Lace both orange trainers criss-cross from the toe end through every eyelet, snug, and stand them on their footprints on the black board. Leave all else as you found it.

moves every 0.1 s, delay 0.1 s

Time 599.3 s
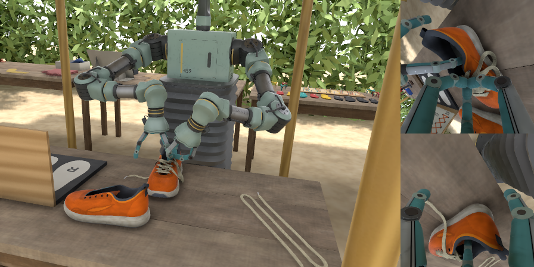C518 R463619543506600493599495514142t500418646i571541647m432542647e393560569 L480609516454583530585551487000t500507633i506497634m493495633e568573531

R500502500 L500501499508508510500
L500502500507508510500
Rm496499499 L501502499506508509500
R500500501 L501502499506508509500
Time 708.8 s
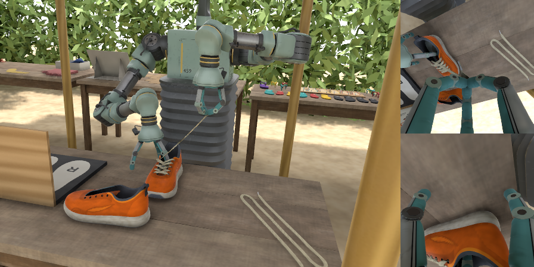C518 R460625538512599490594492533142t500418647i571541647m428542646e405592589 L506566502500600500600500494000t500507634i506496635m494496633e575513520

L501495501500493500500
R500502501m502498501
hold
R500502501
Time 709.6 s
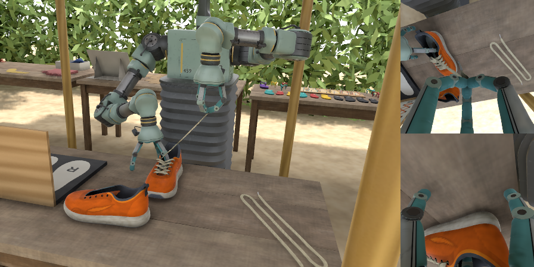C518 R460626538513599489594492534142t500418647i571541647m428542646e405593590 L507564502500600500600500503000t500507634i506496635m494496633e575511520

L501497500
L503495500
Rm504497503 L504495499
L504494499
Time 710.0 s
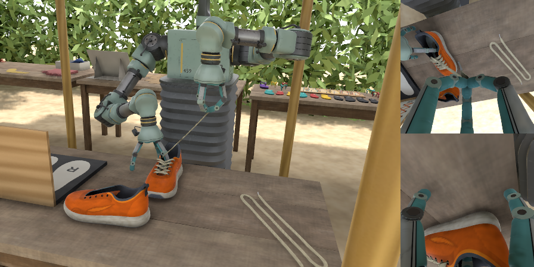C518 R460626538513599489594491534142t500418647i571541647m428542646e405593590 L507563502500600500600500503000t500507634i506496635m494496633e575510520

Rm505496503 L503495499
L503494500
L503495500
Rm505496502 L504495500
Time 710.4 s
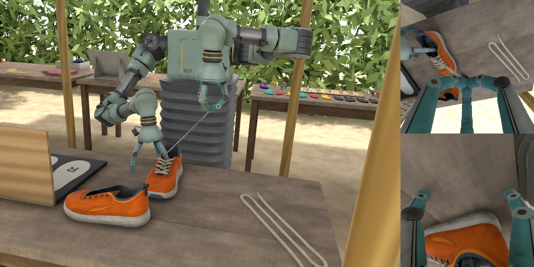C518 R460626538513598489594491534142t500418647i571541647m428542647e405593590 L508562501500600500600500503000t500507634i506496635m494496633e576509520

L504495499
Rm505496502 L504494499
R500502501 L504494499
L503494499
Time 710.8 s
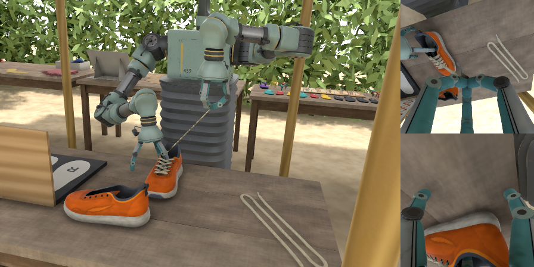C518 R460626538513598489594491534142t500418647i571541647m428541646e405593590 L509561501500600500600500503000t500507634i506496635m495496633e577508521

L504494499
Rm506495503 L504494499
L504494500
L503495500
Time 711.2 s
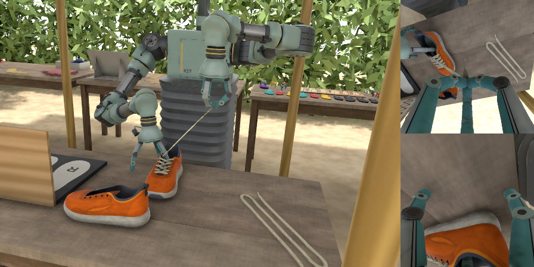C518 R460626538513598489594491534142t500418647i571541647m429541646e405593590 L511559500500600500600500503000t500506634i506496635m494496634e577507521

L503494500
L503495500
L503495500
L503495499t500495496i493504494m506504495
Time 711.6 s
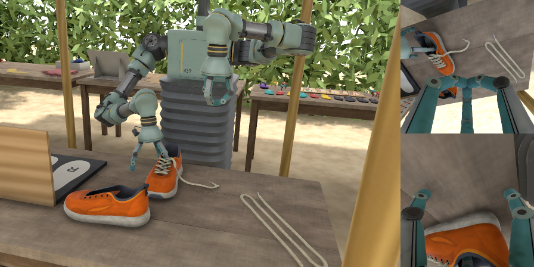C518 R460626538513598489594491534142t500418647i571541647m429541646e405593590 L512558500500600500600500503000t500506634i506496635m494496634e578507522

L503495499
L503495499i493505494
L503495500t500496497i494504496m505503497
L503495500
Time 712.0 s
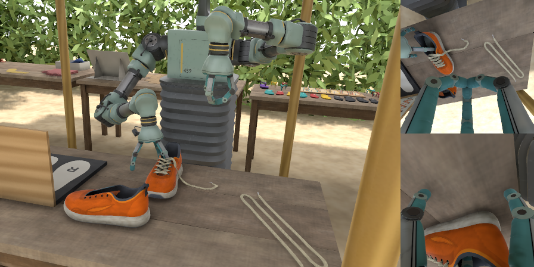C518 R460626538513598489594491534142t500418647i571541647m429541646e405593590 L513556499500600500600500503000t500506634i506496634m494496633e579506522

Lt500496497i495503496m504502497
Lt500496497
Rm506495503
Lt500497497i495502496
Lm504502497
L500510503500499500500t500498497i496502496m503501497
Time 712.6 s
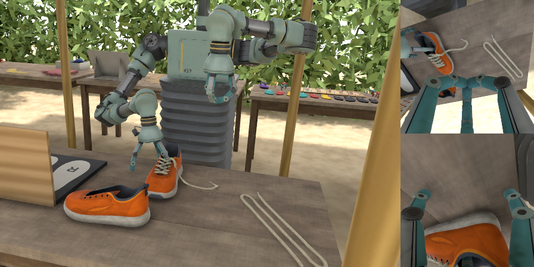C518 R460626538513598489594491534142t500418647i571541647m429541646e405593590 L513556499500600500600500503000t500507634i506496634m494496633e579505522

L500531505500497500500t500503499i501499498m499499499e503526496
L501551508500495500500t500508499i506496498m494496499e505539495
L501562509500493500500t500508500i507495499m493496500e504545495
Rm507495503 L501564509500493500500i506497500e504544497
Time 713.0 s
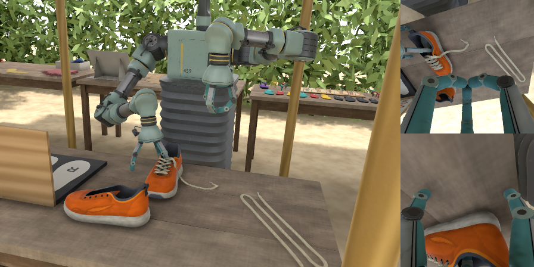C518 R460626538513598489594491534142t500418647i571541647m429541646e405593590 L514567500500600500600500507007t500512632i509494632m491494632e580511521

Re504501498 L501564510500493500500e502545498
L501564510500493500500i501500500e501547500
L501563510500493500500
L501564510499492500500t500499500m500501500
